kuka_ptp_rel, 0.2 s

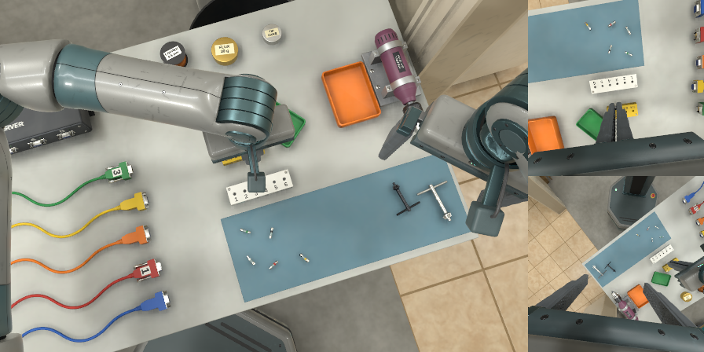R joints 101 21 -69 85 -82 115 -112, 622 -95 274, 0 0 -100, 0 100 0, 128. L joints 95 36 -95 109 93 -87 117, 572 157 54, 0 0 -100, -71 71 0, 4. Torso joints 645. Camera 412 44 900, 16 9 -98, 47 -88 0

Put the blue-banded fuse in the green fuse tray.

R: PTP_REL {A1 0.15, A2 -0.04, A3 0.05, A4 -0.09, A5 0.09, A6 0.11, A7 0.00}
L: PTP_REL {A1 -0.11, A2 -2.63, A3 0.25, A4 -7.92, A5 0.37, A6 -0.50, A7 -5.27}
L: GRIP(0.0)
SET_torso({t1 -1.5})
